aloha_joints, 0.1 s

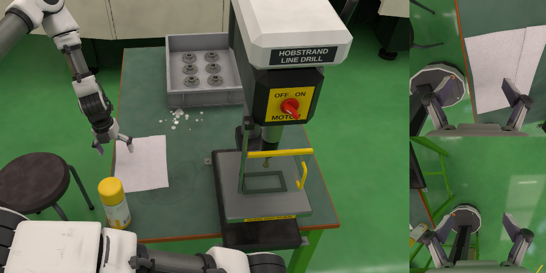R joints 128 0 65 0 -63 0, 679 -248 1048, 0 0 -100, 0 -100 0, 96. L joints 125 62 125 -132 -30 -19, 371 442 770, 16 -2 -99, 98 -11 16, 96. Torso joints 663. Camera 592 -428 1732, 6 69 -72, 100 -9 0
[2.186, 1.078, 2.180, -2.304, -0.526, -0.333, 1.00, 2.239, 0.001, 1.142, -0.001, -1.095, 0.001, 1.00, 0.663]

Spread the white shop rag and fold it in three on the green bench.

[2.215, 1.155, 2.205, -2.331, -0.592, -0.263, 1.00, 2.238, 0.001, 1.142, -0.002, -1.095, 0.001, 1.00, 0.663]
